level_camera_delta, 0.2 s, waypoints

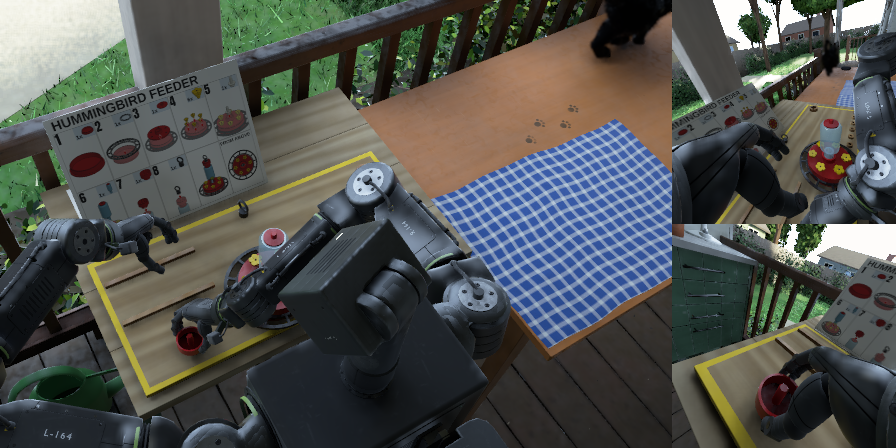R -180 1236 602, -21 94 -27, -79 0 61, 50, tips 13 9 104, 20 71 105, 5 71 105, -9 34 55, -18 33 49. L -210 1003 648, 49 87 -7, -15 0 -99, 50, tips 13 -8 104, 20 -71 105, 5 -71 105, -8 -34 55, -18 -33 50. Base. Camera 1281, 7 81 59, 100 -8 0

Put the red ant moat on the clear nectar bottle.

R500500500500500500483t502525496i499489499m500489498r500500498l500500499 L500500500500500500499t500500500i501500499m500500500r500500500l500500500 B500500500
